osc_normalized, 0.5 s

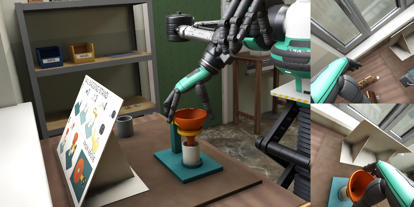R 483 -52 174, 1 0 -100, 86 -51 0, 96, tips 14 -11 123, 21 104 125, 4 101 125, -13 99 121, -28 99 105. L 491 160 384, 0 0 -100, -100 0 0, 96, tips 15 12 123, 21 -106 124, 4 -106 125, -13 -107 122, -28 -104 102. Camera 899 564 445, -43 -85 -29, -88 47 -8

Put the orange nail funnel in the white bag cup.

[-0.246, -0.101, 0.442, 0.000, 0.000, 0.000, -0.99, 0.005, -0.059, -0.033, 0.000, 0.039, -0.024, 0.000, 0.065, -0.028, 0.000, 0.078, -0.031, 0.000, 0.076, -0.055, 0.000, 0.000, 0.000, 0.000, 0.000, 0.000, -1.00, 0.000, 0.000, 0.000, 0.000, 0.000, 0.000, 0.000, 0.000, 0.000, 0.000, 0.000, 0.000, 0.000, 0.000, 0.000]
